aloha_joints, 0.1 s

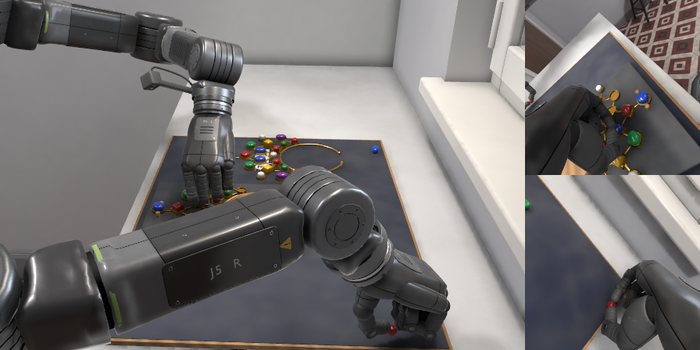R joints 82 35 -70 68 66 -57 12, 689 -214 19, 0 0 -100, 94 34 0, 1, tips 18 35 106, 18 57 108, 7 44 66, -10 41 59, -22 41 53. L joints 76 40 -72 108 92 -65 -31, 433 54 22, 1 -1 -100, 4 100 0, 0, tips 18 -40 105, 19 -51 106, 6 -43 74, -10 -40 66, -22 -39 60. Torso joints 185. Base. Camera 556 -702 491, -3 88 -48, 100 4 1
[1.331, 0.702, -1.254, 1.883, 1.614, -1.135, -0.546, 0.00, 0.018, -0.040, 0.105, 0.019, -0.051, 0.106, 0.006, -0.043, 0.074, -0.010, -0.040, 0.066, -0.022, -0.039, 0.060, 1.428, 0.614, -1.217, 1.186, 1.153, -1.001, 0.202, 0.01, 0.018, 0.035, 0.106, 0.018, 0.057, 0.108, 0.007, 0.044, 0.066, -0.010, 0.041, 0.059, -0.022, 0.041, 0.053, 0.185, 0.000, 0.000, 0.000]

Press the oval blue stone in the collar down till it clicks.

[1.333, 0.699, -1.257, 1.881, 1.612, -1.143, -0.543, 0.00, 0.019, -0.045, 0.103, 0.020, -0.045, 0.104, 0.006, -0.043, 0.071, -0.010, -0.040, 0.063, -0.021, -0.039, 0.057, 1.430, 0.610, -1.216, 1.180, 1.155, -1.002, 0.198, 0.00, 0.018, 0.038, 0.105, 0.019, 0.055, 0.107, 0.007, 0.044, 0.066, -0.010, 0.041, 0.059, -0.021, 0.041, 0.053, 0.184, 0.000, 0.000, 0.000]
